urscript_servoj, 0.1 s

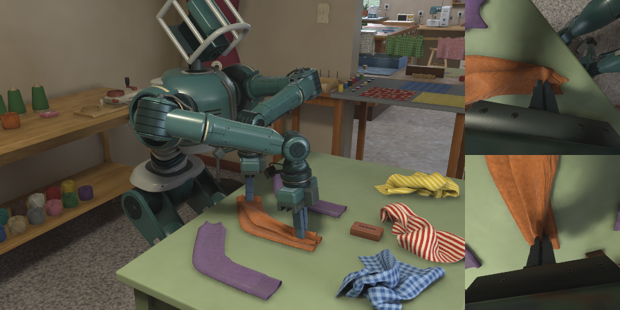R joints 115 47 -123 94 -79 69 -134, 520 -269 827, 13 1 -99, 6 100 2, 3. L joints 103 -14 -98 86 -76 80 -50, 315 -162 824, -1 0 -100, -54 84 0, 3. Torso joints 245. Base. Camera 884 -1115 1362, -51 78 -35, 84 54 -2
servoj([2.0079, 0.8211, -2.1487, 1.6464, -1.3752, 1.2047, -2.3471]) # right
rq_move(247) # right
servoj([1.7896, -0.2503, -1.7164, 1.4982, -1.3327, 1.3904, -0.8664]) # left
rq_move(248) # left
set_torso([0.245])
set_base([0.000, 0.000, 0.0000])

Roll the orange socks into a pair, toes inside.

servoj([2.0116, 0.8295, -2.1491, 1.6498, -1.3761, 1.2081, -2.3508]) # right
rq_move(253) # right
servoj([1.7862, -0.2728, -1.7126, 1.4461, -1.3277, 1.4017, -0.8943]) # left
rq_move(253) # left
set_base([0.000, 0.000, -0.0001])
